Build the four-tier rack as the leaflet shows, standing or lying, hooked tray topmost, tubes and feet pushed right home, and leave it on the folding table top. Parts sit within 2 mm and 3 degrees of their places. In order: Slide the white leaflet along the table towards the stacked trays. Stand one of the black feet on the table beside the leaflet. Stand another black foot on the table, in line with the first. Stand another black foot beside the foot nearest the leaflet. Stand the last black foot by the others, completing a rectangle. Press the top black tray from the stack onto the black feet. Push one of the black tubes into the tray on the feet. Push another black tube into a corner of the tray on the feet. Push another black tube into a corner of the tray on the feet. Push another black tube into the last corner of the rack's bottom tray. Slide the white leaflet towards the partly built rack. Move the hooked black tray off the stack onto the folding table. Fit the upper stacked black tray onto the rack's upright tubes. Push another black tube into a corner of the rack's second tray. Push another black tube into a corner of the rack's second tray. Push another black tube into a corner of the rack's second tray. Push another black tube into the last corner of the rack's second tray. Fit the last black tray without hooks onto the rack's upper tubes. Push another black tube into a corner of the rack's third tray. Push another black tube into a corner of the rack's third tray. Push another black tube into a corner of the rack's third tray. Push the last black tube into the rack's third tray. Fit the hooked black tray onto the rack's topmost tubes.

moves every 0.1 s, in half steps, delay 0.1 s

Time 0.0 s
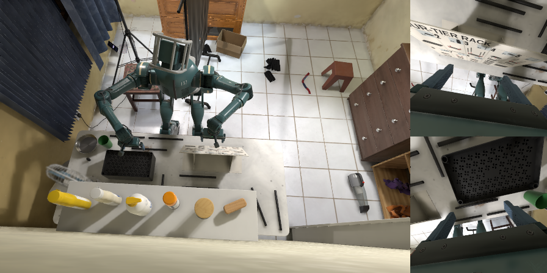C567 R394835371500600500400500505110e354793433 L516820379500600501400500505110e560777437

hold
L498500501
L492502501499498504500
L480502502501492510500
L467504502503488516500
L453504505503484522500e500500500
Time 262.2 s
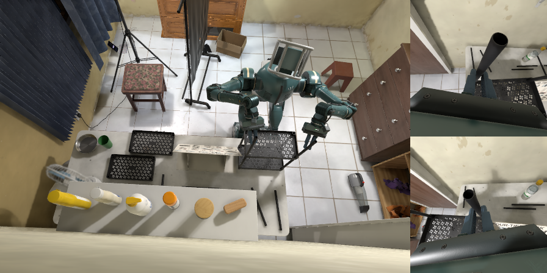C567 R565776359514569429402500480013e517784440 L638783353479569431404500528013e707788414

R500504500 L500504500
hold
hold
R499504498502500499524 L499504498502500499524
hold
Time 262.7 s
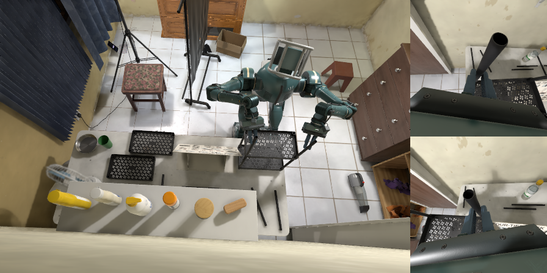C567 R565776359514569429402500480013e516785440 L638784354479569431404500528013e707788414

hold
hold
hold
hold
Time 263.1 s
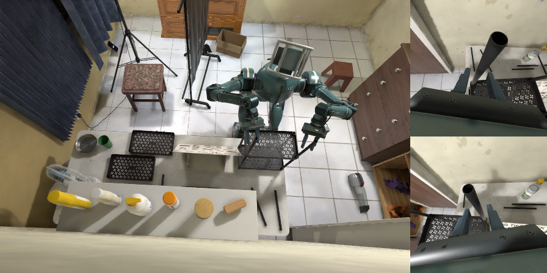C567 R565777359514569429402500480037e516785440 L638784353479570431404500528037e707788414

hold
hold
hold
hold
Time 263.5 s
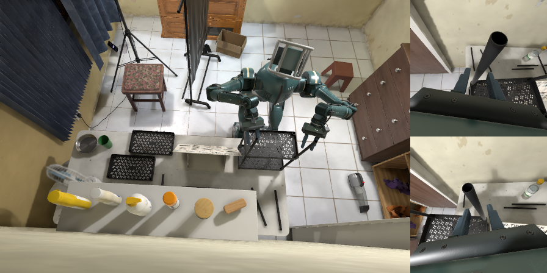C567 R565777359514569429402500480037e516785440 L638784353479570431404500528037e707788414

hold
hold
hold
R490494541e479498526 L511494541
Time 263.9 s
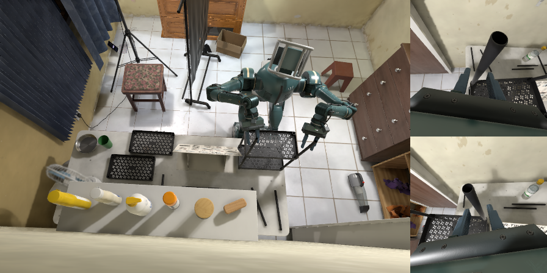C567 R565777359514569429402500480037e516785440 L638784353479570431404500528037e707788414

R483490577e464500543 L525492576499502498500
R488488565 L536502570499508490500
R495496525 L542528537503516482495
R497502505 L552556504506520475500
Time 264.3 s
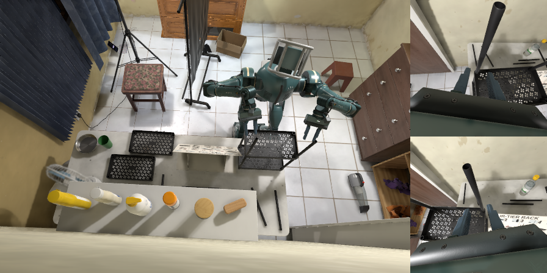C567 R562775370514569429402500480037e511785446 L644784366480570431406505533037e714788416

R499500509 L559572487507522470500
R497498511 L563578479505524471500
R499498509 L564582471505524471500
R499498509 L565586466505524471500e542538518
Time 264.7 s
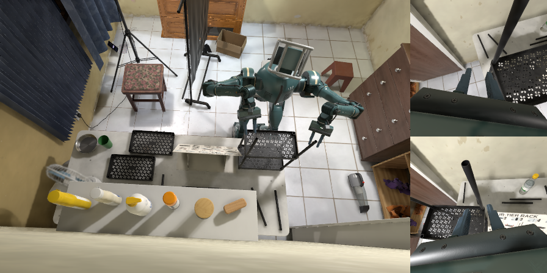C567 R562775372514569429402500481037e510785447 L657800363484576437416523549032e724796419

R497498511 L562586465505524471500
R497498511 L562584463503524472500
R497500509 L563584460503522472500
R499500509 L562584459505522471500
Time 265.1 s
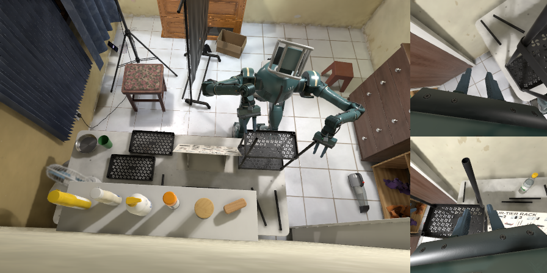C567 R561775374514569429402500480037e510785448 L670819355491581442433538564032e732805422

R497498511 L560584459505524471500
R499498509 L560582459503524472500
R498500507 L561580461503522472500
R500500500 L551572464504522473500e506514504
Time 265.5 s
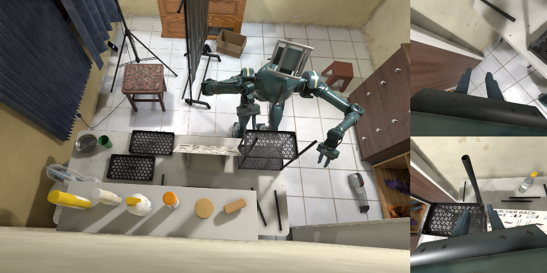C567 R561774376514569429402500480037e509786449 L684838345499584446455548575032e736812424

R500500494 L543558469505520475500
R502502493 L531538479502516480500
R503502495 L518522490502510487500
L509508495500504494500
